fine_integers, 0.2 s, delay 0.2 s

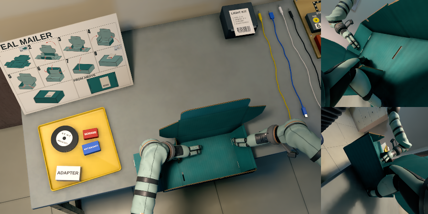R 511 -163 834, 37 8 -92, -2 100 8, 39, tips 13 30 105, 18 81 105, 3 82 105. L 522 76 797, 19 -2 -98, 4 100 -2, 81, tips 13 31 89, 18 -110 90, 3 -111 91. Base. Camera 219 216 2143, 34 -8 -94, -23 -97 0
51087,-16312,83447,-81,27567,1158,3897,1295,3015,10472,1805,8131,10464,330,8215,10550,52151,7604,79706,509,29534,-288,8060,1298,3087,8867,1792,-11004,8961,348,-11095,9066,0,0,0

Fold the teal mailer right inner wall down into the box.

51160,-16352,83372,-84,27581,1160,3302,1297,3459,10472,1788,7790,10511,315,8206,10476,52010,7674,78653,510,29621,-259,8060,1886,2334,9392,1790,-10844,9140,646,-10498,9364,1,-1,1
